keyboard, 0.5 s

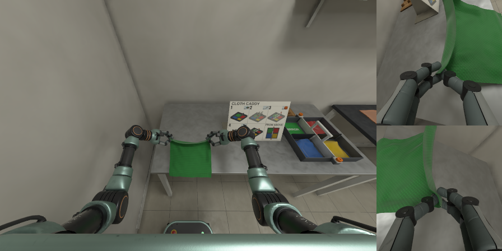R 134 662 465, -67 66 34, 1 -45 89, 0, tips 0 -7 146, 12 4 148, -12 4 147. L -116 662 467, 68 66 33, -1 45 -89, 0, tips 0 5 146, 12 -4 148, -12 -1 147. Base. Head 0 49. Camera 1610, 0 75 66, 100 0 0

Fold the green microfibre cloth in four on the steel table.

R> f12 w29 i2 L> d1 f12 w28 i2
